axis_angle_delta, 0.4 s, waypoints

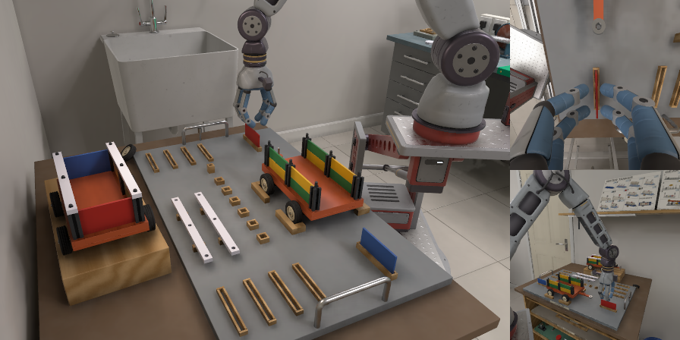R 253 -497 99, 1 1 -100, 49 -87 0, 15, tips 18 -16 146, 18 15 147, -18 16 147, -18 -16 147. Base. Camera 1342 -412 546, -87 -7 -48, -8 100 1

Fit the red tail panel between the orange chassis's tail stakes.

position: -0.9 -0.7 -0.7; rotation: -0.75 0.66 0.03 0.5; gripper: 1.5; thumb: 0.0 0.0 0.0; index: 0.0 0.0 0.0; middle: 0.0 0.1 -0.1; ring: 0.0 0.0 0.0
base: 0.0 0.0 0.0
